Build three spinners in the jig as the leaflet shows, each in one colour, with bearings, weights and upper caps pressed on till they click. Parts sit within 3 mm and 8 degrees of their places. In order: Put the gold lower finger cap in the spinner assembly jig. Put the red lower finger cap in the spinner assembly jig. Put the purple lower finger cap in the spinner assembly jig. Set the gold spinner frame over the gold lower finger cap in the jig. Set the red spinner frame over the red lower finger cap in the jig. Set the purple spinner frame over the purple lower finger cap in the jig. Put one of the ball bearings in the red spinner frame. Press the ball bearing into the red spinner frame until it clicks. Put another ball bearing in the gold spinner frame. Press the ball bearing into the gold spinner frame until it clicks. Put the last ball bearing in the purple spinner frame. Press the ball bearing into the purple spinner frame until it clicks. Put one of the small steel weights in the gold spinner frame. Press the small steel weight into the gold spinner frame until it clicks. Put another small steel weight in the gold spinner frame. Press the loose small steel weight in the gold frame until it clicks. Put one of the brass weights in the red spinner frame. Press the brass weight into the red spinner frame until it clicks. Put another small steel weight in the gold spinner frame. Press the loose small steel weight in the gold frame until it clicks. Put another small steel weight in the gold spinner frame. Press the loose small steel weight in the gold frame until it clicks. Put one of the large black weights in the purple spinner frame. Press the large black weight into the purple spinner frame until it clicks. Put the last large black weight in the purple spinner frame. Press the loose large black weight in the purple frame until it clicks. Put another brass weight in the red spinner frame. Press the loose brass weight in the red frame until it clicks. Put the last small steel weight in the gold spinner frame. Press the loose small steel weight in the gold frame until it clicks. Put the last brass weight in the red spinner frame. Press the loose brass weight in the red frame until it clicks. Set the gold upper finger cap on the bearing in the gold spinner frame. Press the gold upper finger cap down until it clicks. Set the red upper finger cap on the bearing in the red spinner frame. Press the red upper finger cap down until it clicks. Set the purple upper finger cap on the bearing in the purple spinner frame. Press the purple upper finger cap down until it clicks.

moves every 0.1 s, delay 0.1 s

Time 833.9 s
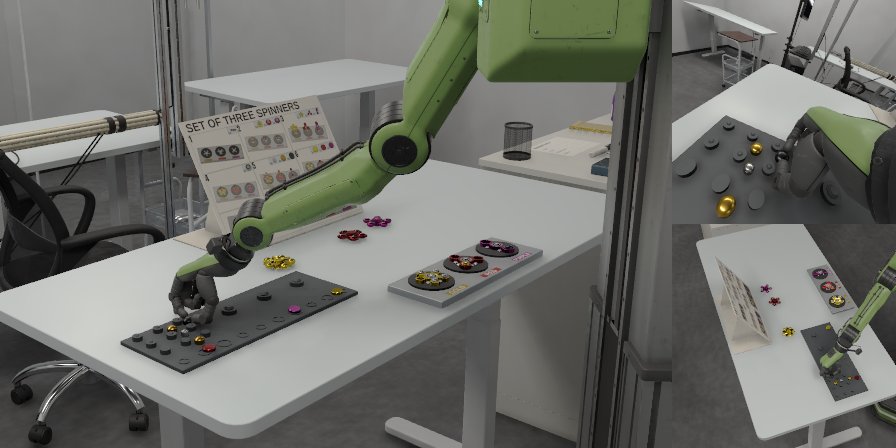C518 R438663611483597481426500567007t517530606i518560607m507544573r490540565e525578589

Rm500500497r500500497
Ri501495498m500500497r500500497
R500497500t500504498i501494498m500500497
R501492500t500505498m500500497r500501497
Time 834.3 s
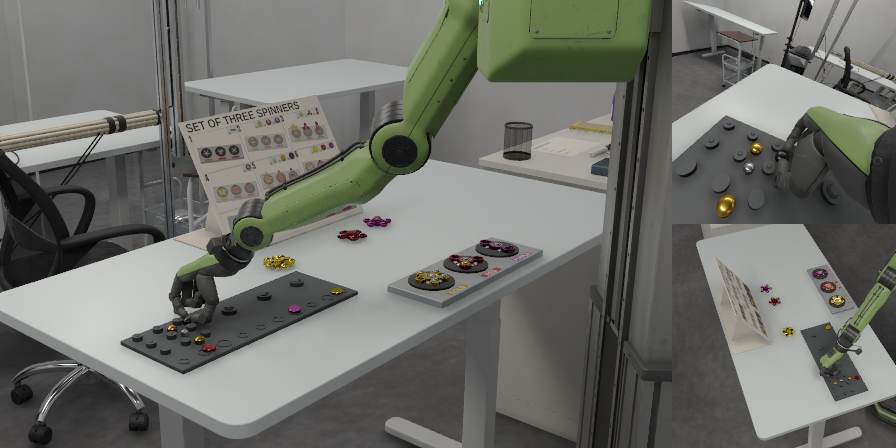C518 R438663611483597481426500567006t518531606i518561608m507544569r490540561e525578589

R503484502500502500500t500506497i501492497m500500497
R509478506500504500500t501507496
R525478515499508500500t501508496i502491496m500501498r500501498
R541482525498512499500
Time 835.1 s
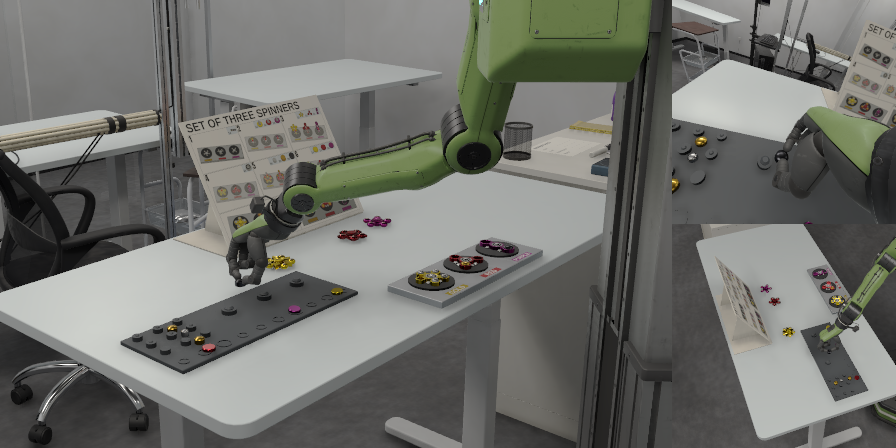C518 R463650626479596483445503583006t518531607i518561609m507545565r490542558e554581601

R550496530500511500500
R550497531500511500500
R550498531500510501500
R550498531499510501500
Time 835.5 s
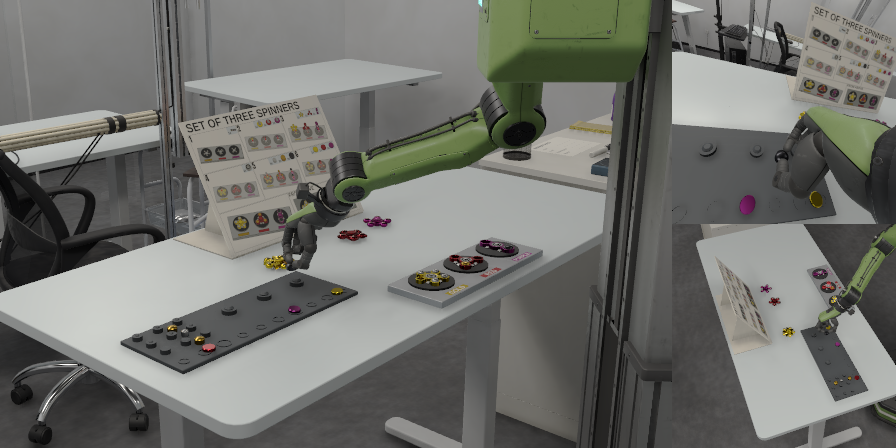C518 R485649639476596486460503592006t518531607i518561609m507545563r490543557e572574613

R550498531499510500500
R550499531499510499500
R549499530499511499500
R550499531499512498500
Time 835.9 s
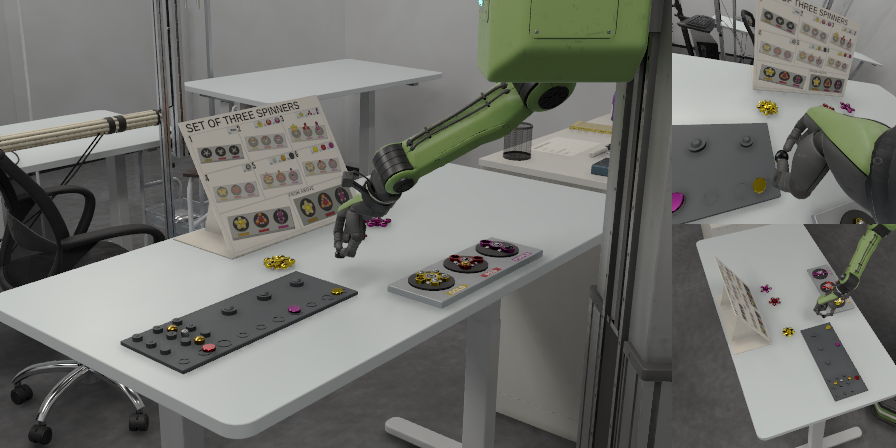C518 R507648653474596489474505596006t518531607i518561609m507545563r490543557e585561624

R550500531499513498500
R550501531499513499500
R549501530500514499500
R550502530500515499500
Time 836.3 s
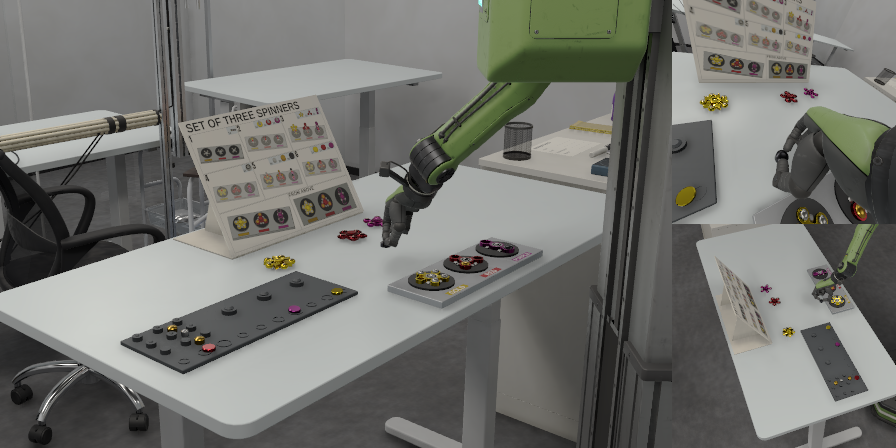C518 R529648667474596492493507600006t518531607i518561609m507545563r490543557e592548632

R550502530501515499500
R550503530501515499500
R550504531502515500500
R550505530502515500500
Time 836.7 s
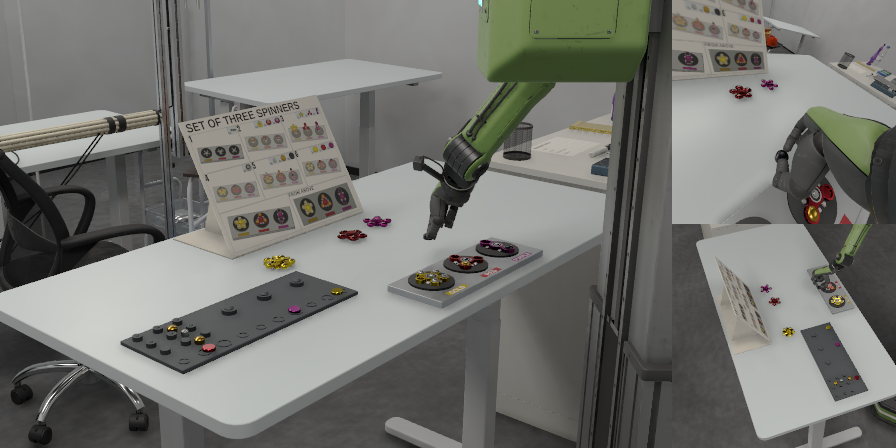C518 R551649680474597499516506599006t518531607i518560609m507545563r490543557e595542634

R549505530503515501500
R548507529503515501500
R542509525504515501500
R533510520504513501500
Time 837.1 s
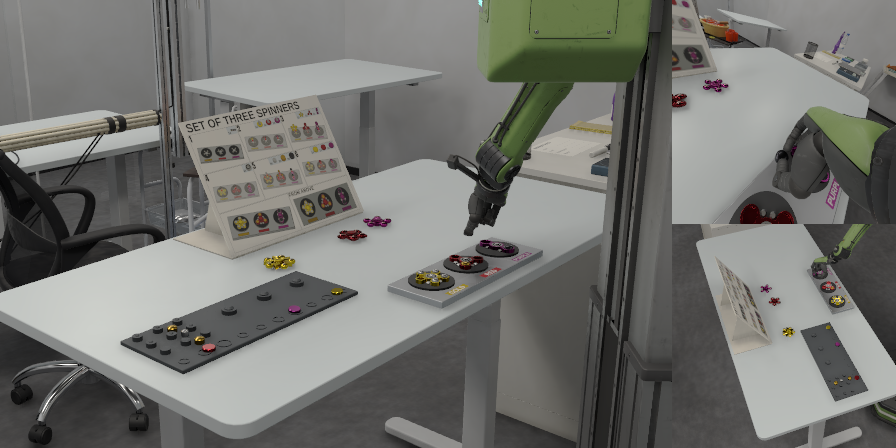C518 R572652693473596508538502593006t518531607i518561609m507545563r490543557e597544632

R520510513503509501500
R510508506502505500500
R503504502
hold
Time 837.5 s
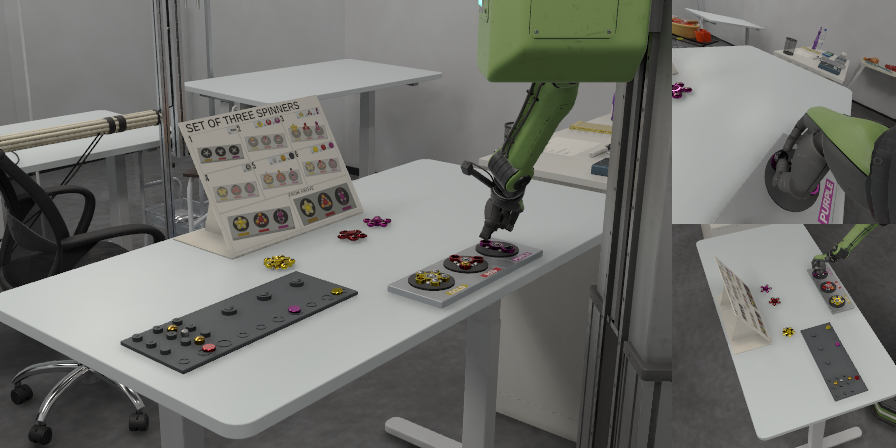C518 R580656698474595515548500587006t518531607i518560609m507545563r490543557e595552628

hold
R499500500500500500500
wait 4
R501501499
R501502499
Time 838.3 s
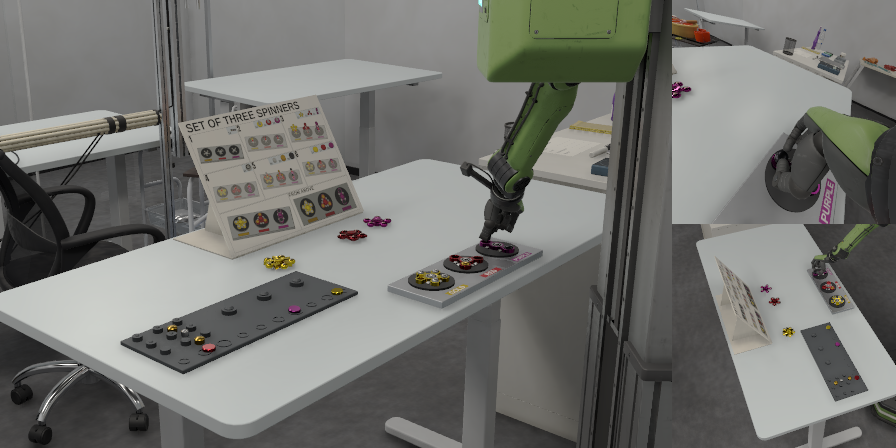C518 R580656698474595515549500587006t518531607i518560609m507545563r490543557e594553628

R500502499
R500502499
R500502500
hold
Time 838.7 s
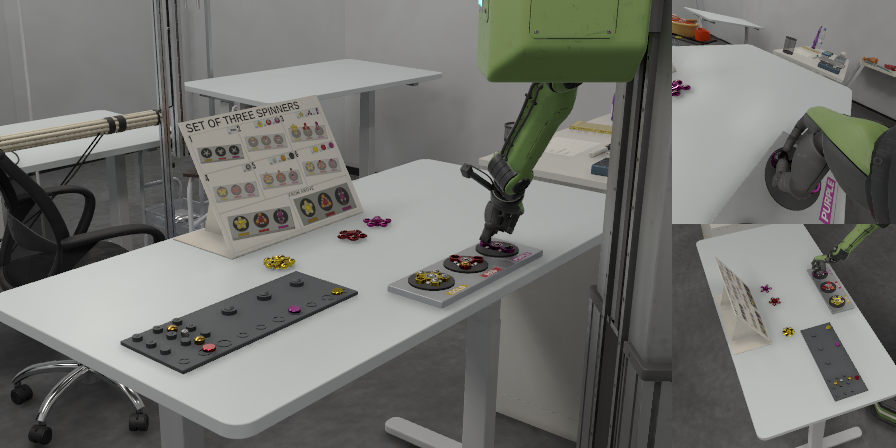C518 R580658698474595515549500587006t518531607i518560609m507545563r490543557e594554627

R500501500
hold
R501500499
R501500499
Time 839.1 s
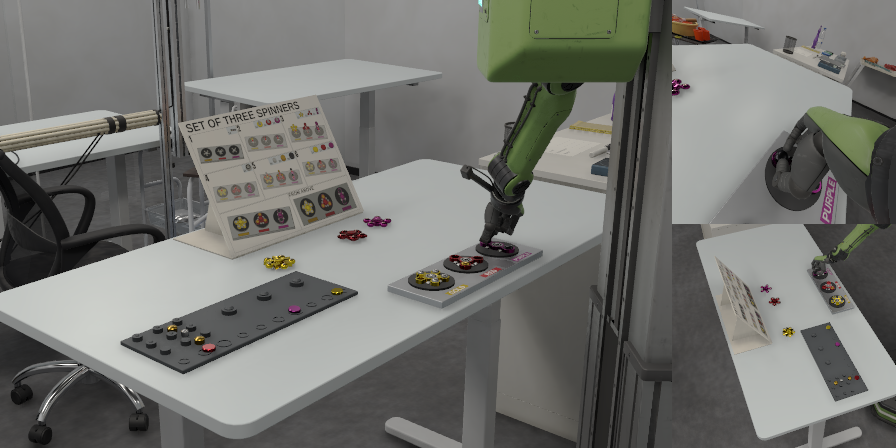C518 R580658698474595515549500587006t518531607i518560609m507545563r490543557e593554627

R500500499
R499501499
hold
R499500500
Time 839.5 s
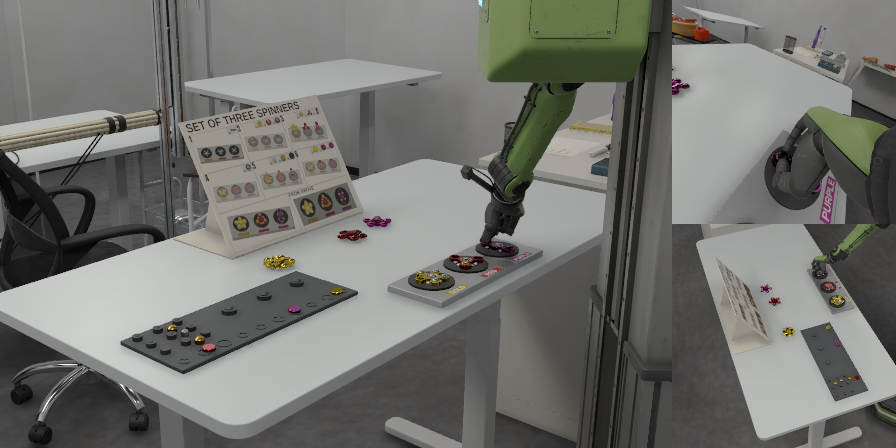C518 R580658698474595515549500587006t518531607i518560609m507545563r490543557e593555626

R500501500
R500503500500500500500t500508496i501492496r500500499
Rt500503499i501497499
Rt500499500i500501500r500500501
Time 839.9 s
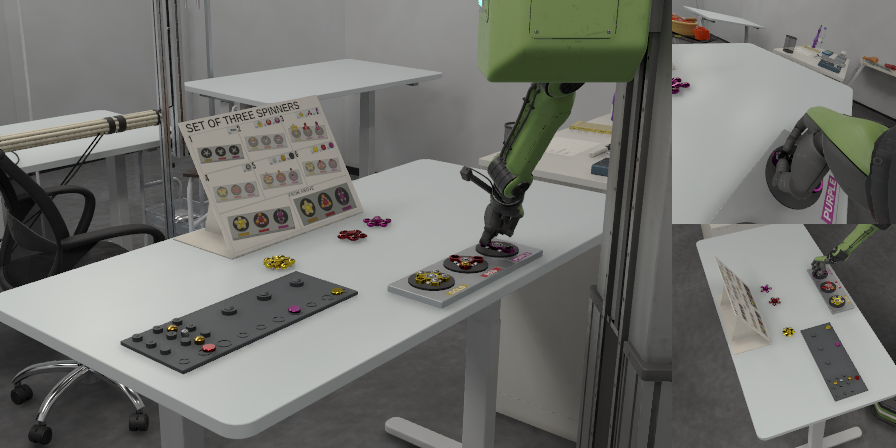C518 R580659698474595514549500587006t518531607i518561609m507545563r490543556e592556626

Rt500497500i500502500r500500501
Rt500496501i499504500
Rt500496500
hold
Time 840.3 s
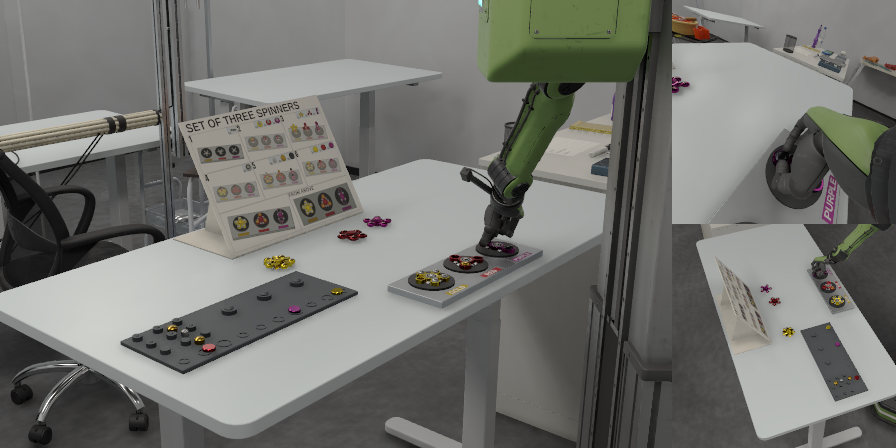C518 R580659698474595514549500587009t517529607i518562609m507545563r490543557e592556626

Rt500500499i500502499m500499504r500499503
Ri500501499m500499506r500499505
Rt500502499m500500506r500499505
Rt500501500m499500506r500499505
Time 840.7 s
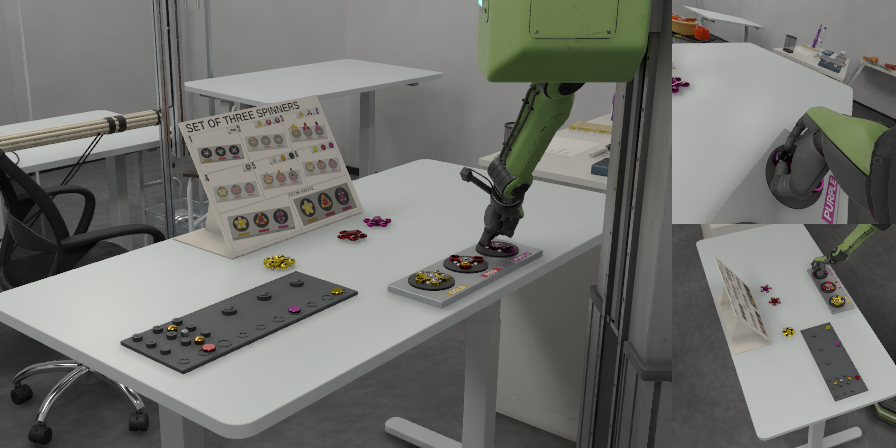C518 R580659698474595514549500587012t518528607i517565608m507544566r490542560e592556626

Rm499500505r500498504
Rm500500504
R501499500m500500502r500499502
R501496500r500500501
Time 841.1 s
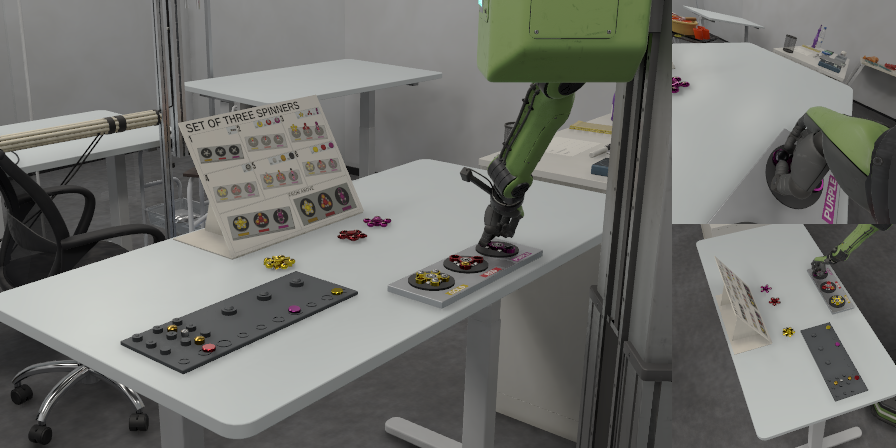C518 R580659698474595514549500587011t518528607i517566608m506544573r490540565e592556626

R500494500500499500500t500504500i501496500m500500501
R499494500499494498500t500505500i501495500
R499496501498488495500i501495500
R499497501498485494500i500495500
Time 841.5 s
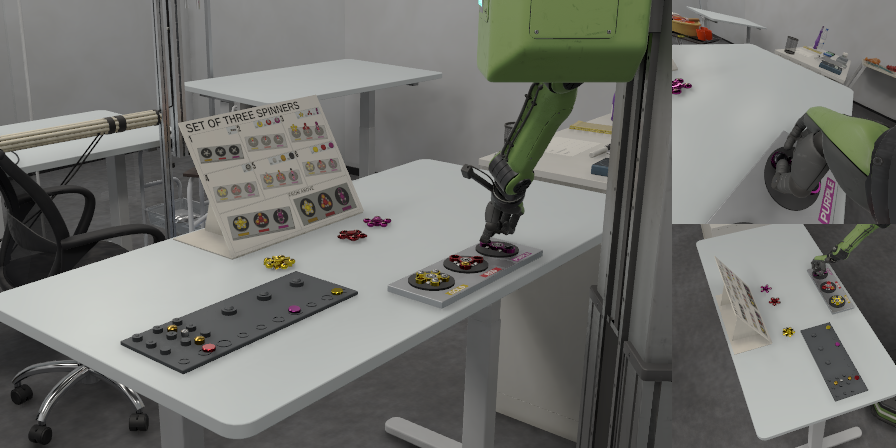C518 R580657698474596513545500589007t518531607i518563608m506544574r490540566e594553627

R499498501498484494500i500495500
R498500501498484494500t500501500i500495500
R499501501499485494500t500502500i501495500
R499502500499487496500t500503500i501495500
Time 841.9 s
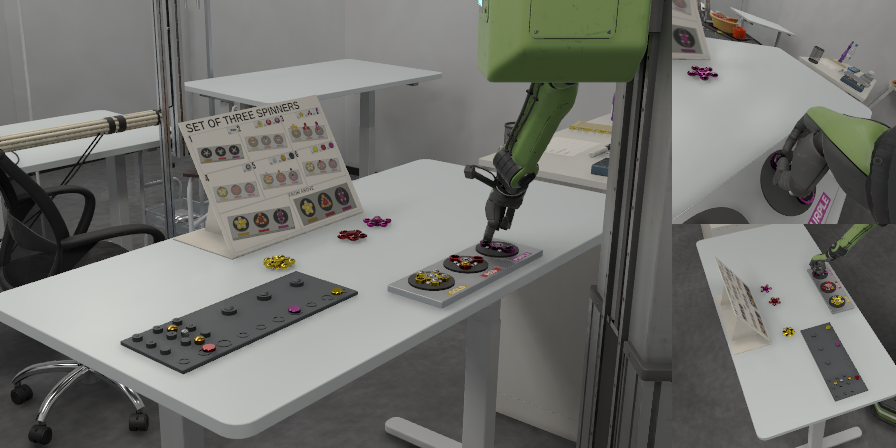C518 R580657698482598505523500597001t518534607i518557608m506544574r490540566e593552628

R499502500499490497500t500504500i501495500
R500502500
R500503500t500503500
R499505501500500500500t500504499
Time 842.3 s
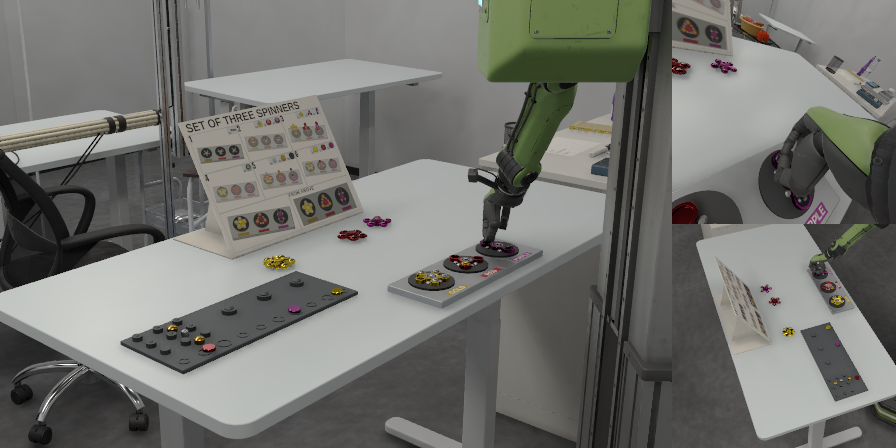C518 R580658698486599501509500600000t518538607i520551608m506544574r490540566e592554628

R498507501501499500500t500504500
R497510501
R497511501500500501500
R497511501
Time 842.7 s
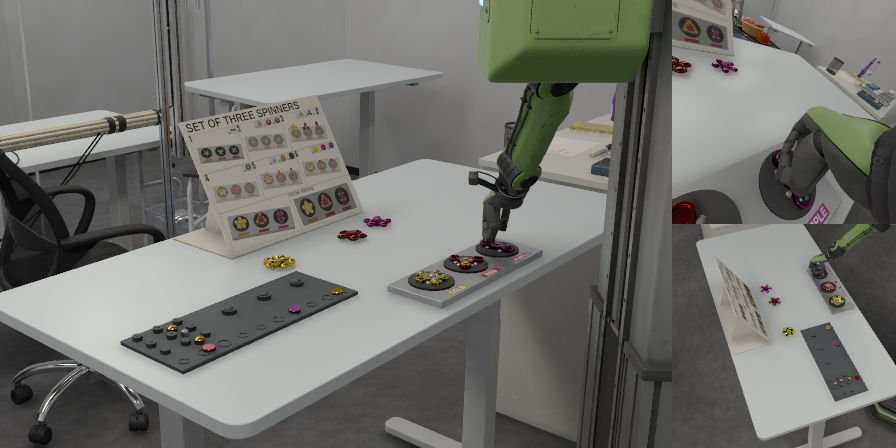C518 R580659699486599503508499600000t517539606i520551608m506544574r490540566e588557626

hold
Rt500502502
hold
R498509500t501500500i500498499
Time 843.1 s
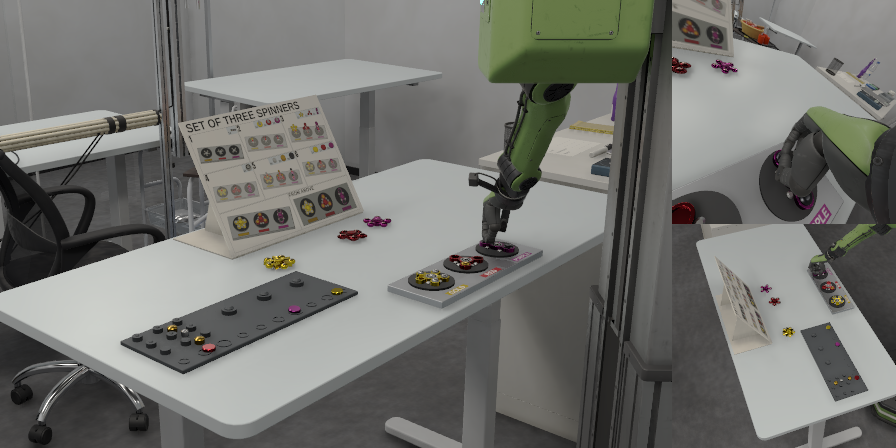C518 R580659699486599503508498600000t517539605i520551607m506544574r490540566e587558626

R498506500t501506497i501493496m500500497r500500498
R499503499t502509496i502491495m500500498r500500497
R500498498499501500500t501507498i501495497r500500498
R501495497499501499500t501502501i500502500m500500501r500500501
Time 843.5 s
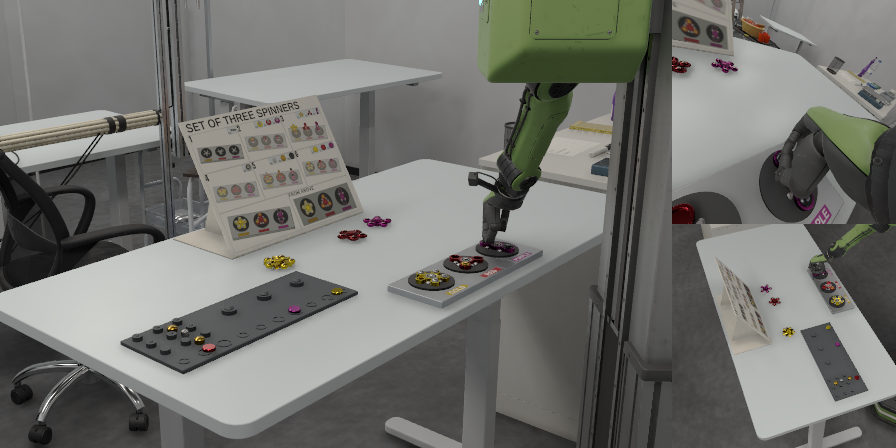C518 R580659699486599502508499600000t517538604i520550606m506544572r490540564e589557627

R500492498t500499502i499506501m500500502r500500502
R499489499t500496502i498508502r500500502
R494485494498497500500t500491501i498511501
R485482488497494499500
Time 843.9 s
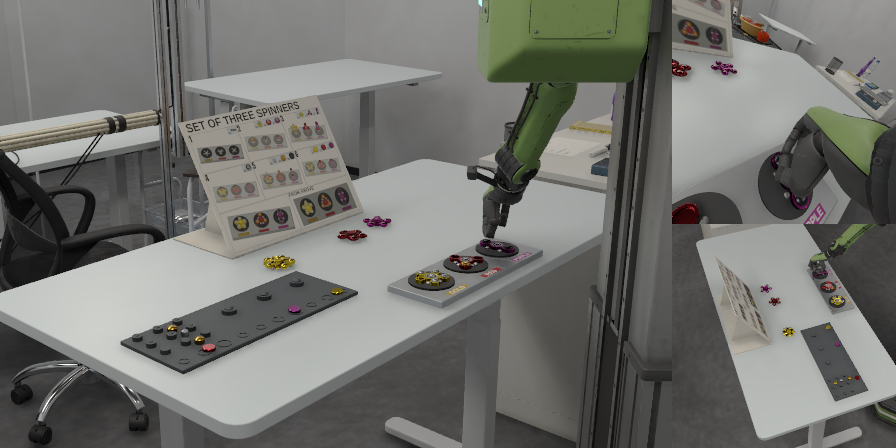C518 R579655698487599501508500600000t517537606i519557608m506544574r490540566e593552629

R472486477496490498500t500495500
R460491467495486498500
R455494463496485498500
R454495462497485499500
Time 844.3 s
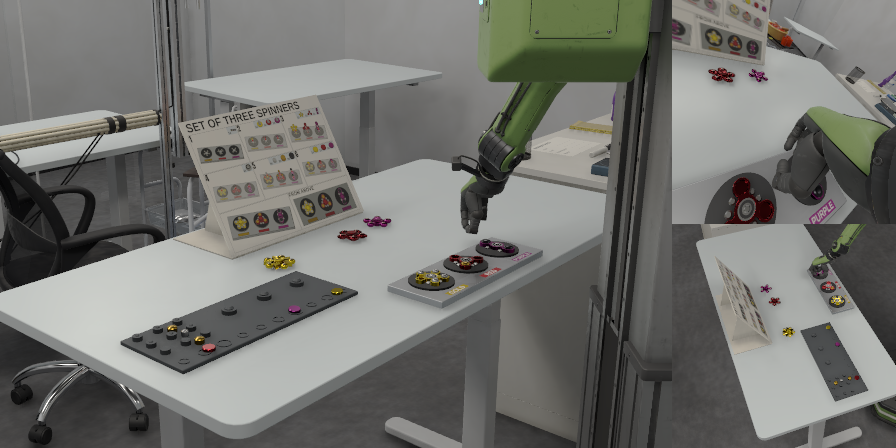C518 R566650687490599493491506599008t517531606i518563608m506544574r490540566e597540635

R454497461498486500500
R455498461499486500500
R455498462500486501500
R454498462500486502500
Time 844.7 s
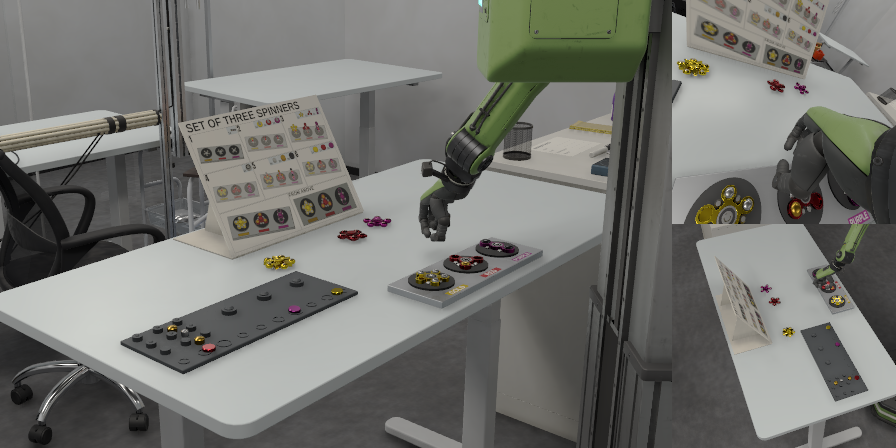C518 R546649670493599489471508595008t517531606i518563608m506544574r490540566e595538637

R454499462500486502500
R455500462501487502500
R455500462501489503500
R454500463501489503500
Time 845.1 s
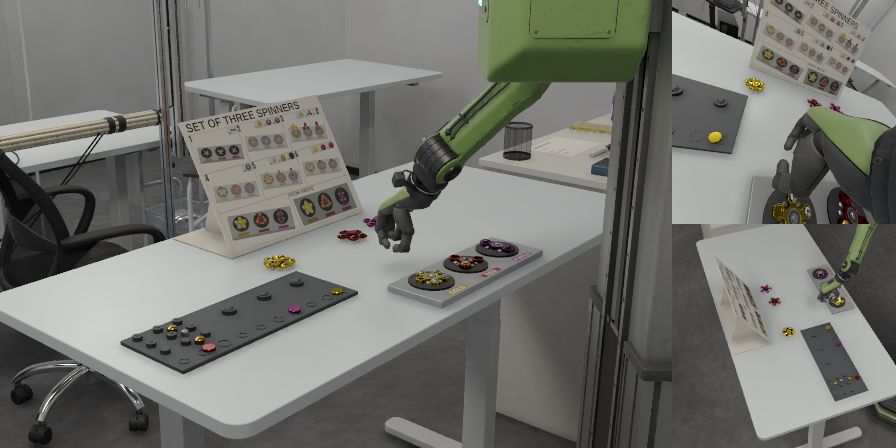C518 R525648654492599489452506588008t517531606i518563608m506544574r490540566e594546633

R455501463502490502500
R455501462502491502500
R454501462501492501500
R454502462501492501500
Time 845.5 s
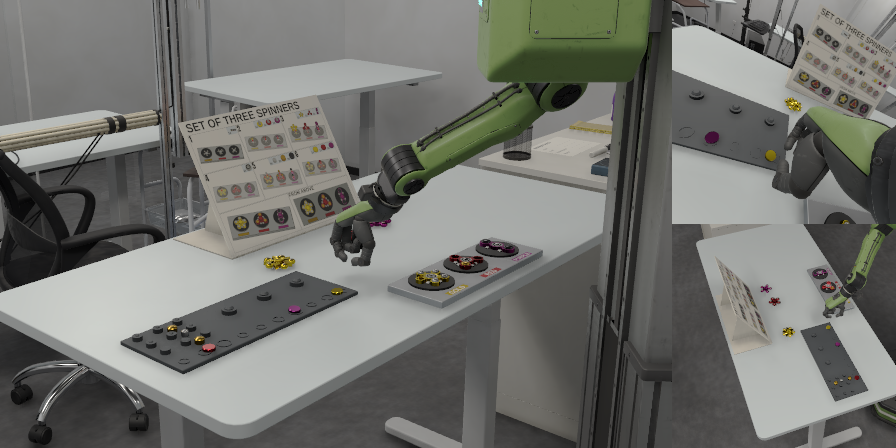C518 R505649638491599490440502580008t517531606i518563608m506544574r490540566e589561623

R454503462500492500500
R455503462500491500500
R455503462500490500500
R455504462500490500500
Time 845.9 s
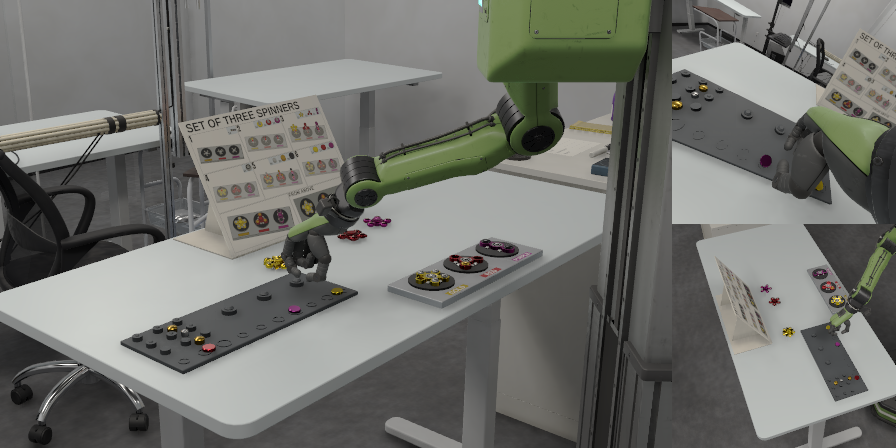C518 R485650621492599489430502571008t517531606i518563608m506544574r490540566e578575608

R454505462499489500500
R455506462500488500500
R455507462500487500500
R456509463500487501500
